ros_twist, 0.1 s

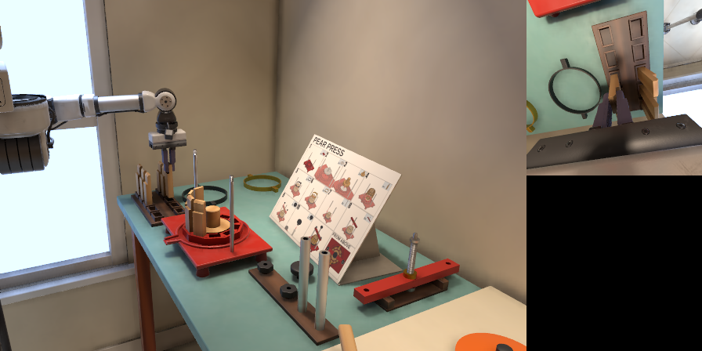R 663 291 898, 1 1 -100, -100 2 -1, 10. Base. Camera 228 -1065 1349, 48 82 -32, 87 -50 2

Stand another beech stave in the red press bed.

twist: {linear: {x: -0.051, y: -0.133, z: 0.186}, angular: {x: 0.02, y: -0.01, z: 0.53}}
gripper: {position: 0.000}
cmd_vel: {linear: {x: 0.000, y: 0.000}, angular: {z: 0.00}}
